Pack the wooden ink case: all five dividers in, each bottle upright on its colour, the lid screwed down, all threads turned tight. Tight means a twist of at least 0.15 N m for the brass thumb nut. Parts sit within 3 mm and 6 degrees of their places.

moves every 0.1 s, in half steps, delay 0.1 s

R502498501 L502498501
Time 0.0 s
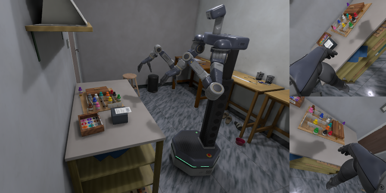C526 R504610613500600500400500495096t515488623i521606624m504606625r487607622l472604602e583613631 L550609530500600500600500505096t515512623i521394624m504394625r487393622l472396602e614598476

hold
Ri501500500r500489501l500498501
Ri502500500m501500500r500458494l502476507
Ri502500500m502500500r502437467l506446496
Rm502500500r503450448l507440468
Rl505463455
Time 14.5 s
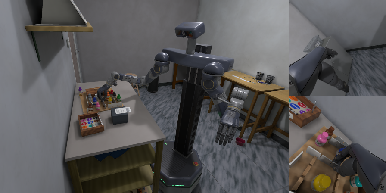C526 R412659554494600497410493458000t515538624i524552626m506552625r490540566l479539559e502635605 L597627401488598484558520579096t515512623i521394624m504394625r487393622l472396602e644648460

R502482501t505537478i495481490m498482488r500500497
R503464500t505537478m498481488r500500497l501500497
R501446496r500500497
R499434486r500500497l501501498e468464509
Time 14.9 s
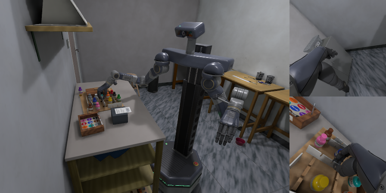C526 R412654554494600497410493458000t515541623i523552625m507552624r490540562l479539556e500632606 L597627401488598484558520579096t515512623i521394624m504394625r487393622l472396602e644648460

R495434456i495480490r500500497l500500498
R493444428
R489458400r500501497l500500498
R485468386
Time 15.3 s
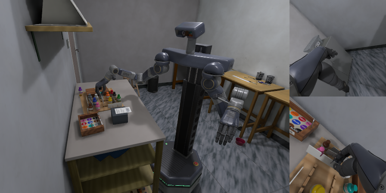C526 R411641542494600497410493458000t515541623i524552625m507552625r490540559l479539553e488624601 L597627401488598484558520579096t515512623i521394624m504394625r487393622l472396602e644647460

R486476379e429464438
R486480376500498500500r499501499l500501499e436464431
R486480376e440464419
R486480376e447464412
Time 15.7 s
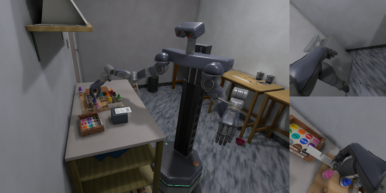C526 R408636515494600497410494457000t515541623i524552625m507552625r490541557l479540552e473616586 L597627401488598484558520579096t515512623i521394624m504394625r487393622l472396602e644647460

R486484376r500502499l500501499e455464408
R487490378e465466403
R488502389
R489516406
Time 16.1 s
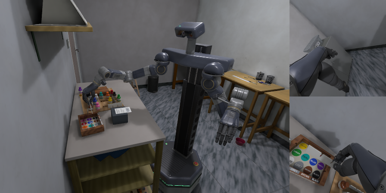C526 R404634488494600498410494457000t515541623i524552625m507552625r490543556l478542551e465609565 L597627401488598484558520579096t515512623i521394624m504394625r487393622l472396602e644647461

R493538441
R498556475499498502500
R500558497
R500544503
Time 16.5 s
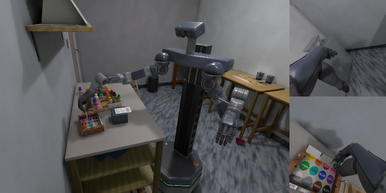C526 R403645476494600497410494456000t515541623i524552625m507552625r490543556l478542551e466613558 L597627401488598484558520579096t515512623i521394624m504394625r487393622l472396602e644648461

R500524503
hold
hold
hold
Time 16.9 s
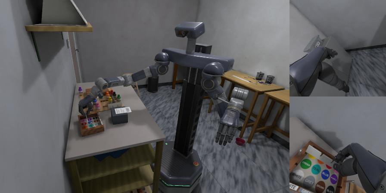C526 R403648477494600497410493456000t515541623i524552625m507552625r490543556l478542551e467614558 L597627401488598484558520579096t515512623i521394624m504394625r487393622l472396602e644648461

hold
R502498501
R502500501499500504500e499498504
R502506504501498511500
R502508504501498511500
R503510503500498506500
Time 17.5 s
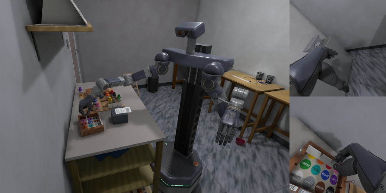C526 R403649477489599497411489455000t515541623i524552625m507552625r490543556l478542551e468615560 L597627401488598484558520579096t515512623i521394624m504394625r487393622l472396602e644647461

R503510500
R501508498
R503506497498502499500
R503506500496502499500
